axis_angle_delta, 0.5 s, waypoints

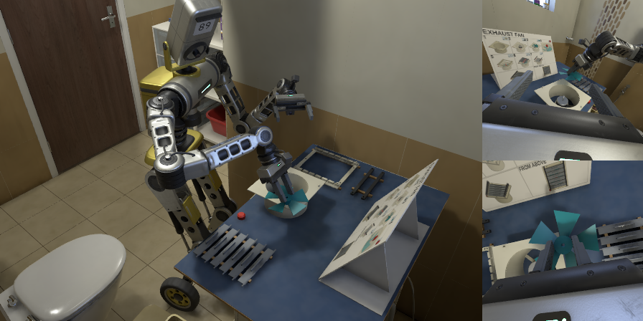R 508 -276 995, 48 -14 -87, -29 -96 -1, 35. L 450 23 1106, 41 -91 -10, -91 -41 -1, 110. Base. Camera 722 -1214 1810, -30 76 -58, 94 35 -1

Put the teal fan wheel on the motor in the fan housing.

right position: -2.9 11.2 -1.0; rotation: -0.10 0.01 0.99 0.5; gripper: 3.2
left position: 0.0 0.0 0.0
base: 0.0 0.0 0.0
